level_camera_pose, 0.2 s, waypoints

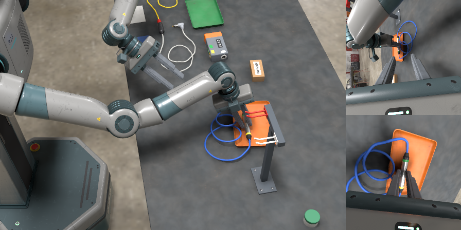R 200 1396 1076, 36 93 -1, 93 -36 7, 18. L -42 1260 1159, 75 58 -32, -65 75 -15, 47. Camera 1429, -3 78 63, 100 4 0
R550849519536593499593464507018 L490815540575558468435575485047

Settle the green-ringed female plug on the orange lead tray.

R552848519536593493593464493000 L489815540575558468435575485047
